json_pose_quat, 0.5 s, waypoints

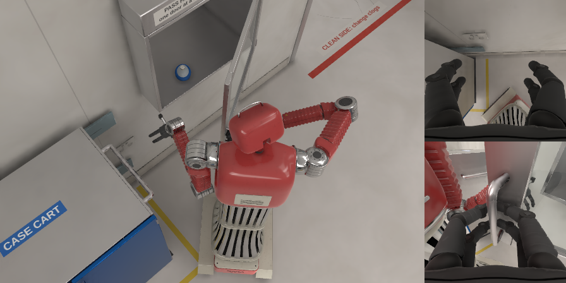R 233 110 1053, -26 94 -24, 97 26 0, 0, tips 18 -9 145, 18 4 145, -18 8 145, -18 -6 145. L 333 467 862, 29 39 -87, 68 -73 -10, 118, tips 18 67 147, 18 -67 147, -18 -67 146, -18 67 147. Camera -668 158 2797, 45 2 -89, 7 -100 1
{"right": {"position": [0.233, 0.110, 1.053], "rotation": [0.490, -0.480, -0.625, -0.372], "gripper": 0.000, "thumb": [0.018, -0.009, 0.145], "index": [0.018, 0.004, 0.145], "middle": [-0.018, 0.008, 0.145], "ring": [-0.018, -0.006, 0.145]}, "left": {"position": [0.333, 0.467, 0.862], "rotation": [0.137, -0.905, -0.344, -0.210], "gripper": 0.118, "thumb": [0.018, 0.067, 0.147], "index": [0.018, -0.067, 0.147], "middle": [-0.018, -0.067, 0.146], "ring": [-0.018, 0.067, 0.147]}}

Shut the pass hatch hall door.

{"right": {"position": [0.269, 0.230, 1.053], "rotation": [0.469, -0.510, -0.601, -0.398], "thumb": [0.018, -0.007, 0.144], "index": [0.018, 0.003, 0.145], "middle": [-0.018, 0.006, 0.144], "ring": [-0.018, -0.003, 0.144]}, "left": {"position": [0.286, 0.528, 0.849], "rotation": [0.100, -0.893, -0.369, -0.236], "middle": [-0.018, -0.066, 0.147]}}
